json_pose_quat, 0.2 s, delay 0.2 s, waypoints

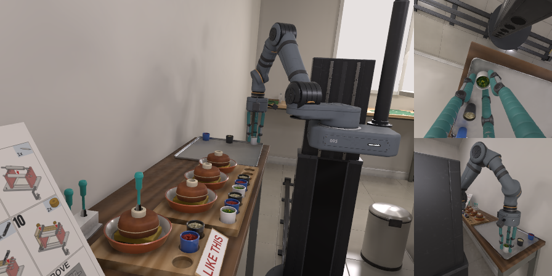R -168 -336 38, 0 0 -100, 46 89 0, 36. Base. Camera 1304 -192 359, -94 -24 -22, -26 96 5
{"arm": {"position": [-0.168, -0.336, 0.038], "rotation": [0.000, -0.239, -0.971, -0.001], "gripper": 0.036}, "base": [0.000, 0.000, 0.000]}

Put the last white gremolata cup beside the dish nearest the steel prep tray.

{"arm": {"position": [-0.091, -0.331, 0.058], "rotation": [0.002, -0.236, -0.972, -0.002], "gripper": 0.034}, "base": [0.001, 0.000, 0.000]}
